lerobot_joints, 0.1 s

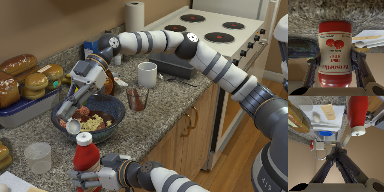R joints 136 37 57 64 -27 -45 -38, 599 -169 244, 61 62 -50, -71 70 0, 0. L joints 112 11 69 83 -138 -22 74, 562 -130 78, 65 -65 -39, 71 71 0, 68. Torso joints 443. Camera 549 503 685, -20 -83 -52, -97 22 1
{"right_j1.pos": 136.2, "right_j2.pos": 37.2, "right_j3.pos": 56.8, "right_j4.pos": 64.0, "right_j5.pos": -27.1, "right_j6.pos": -44.6, "right_j7.pos": -38.0, "right_grip.pos": 0, "left_j1.pos": 112.4, "left_j2.pos": 10.7, "left_j3.pos": 68.5, "left_j4.pos": 82.8, "left_j5.pos": -138.5, "left_j6.pos": -21.8, "left_j7.pos": 73.8, "left_grip.pos": 56, "t1.pos": 443.2}

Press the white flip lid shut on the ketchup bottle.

{"right_j1.pos": 140.0, "right_j2.pos": 37.7, "right_j3.pos": 54.8, "right_j4.pos": 70.0, "right_j5.pos": -28.2, "right_j6.pos": -41.8, "right_j7.pos": -33.9, "right_grip.pos": 0, "left_j1.pos": 112.3, "left_j2.pos": 10.7, "left_j3.pos": 68.6, "left_j4.pos": 82.7, "left_j5.pos": -138.6, "left_j6.pos": -21.8, "left_j7.pos": 73.9, "left_grip.pos": 52, "t1.pos": 443.3}
